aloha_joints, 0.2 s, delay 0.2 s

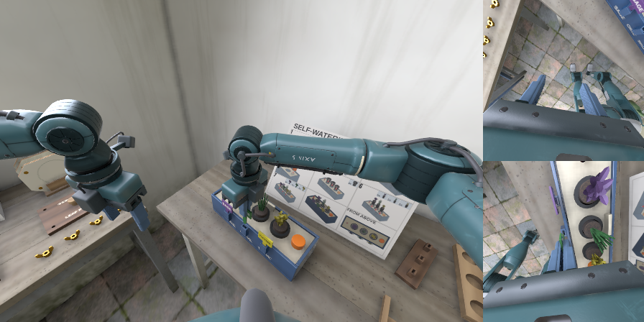R joints 85 12 -91 91 -95 88 30, 433 16 160, -1 1 -100, 75 -66 -1, 3. L joints 116 67 -110 132 100 -87 49, 333 252 245, 1 2 -100, -24 -97 -2, 67. Torso joints 485. Base. Head 4 38. Camera 116 5 576, 79 5 -62, 6 -100 0
[2.029, 1.170, -1.913, 2.306, 1.737, -1.524, 0.858, 0.61, 1.475, 0.213, -1.587, 1.585, -1.659, 1.532, 0.529, 0.02, 0.485, 0.000, 0.000, 0.000, 0.063, 0.664]

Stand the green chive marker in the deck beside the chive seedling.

[2.029, 1.170, -1.913, 2.306, 1.737, -1.524, 0.858, 0.61, 1.465, 0.219, -1.590, 1.585, -1.666, 1.520, 0.519, 0.00, 0.485, 0.000, 0.000, 0.000, 0.063, 0.664]
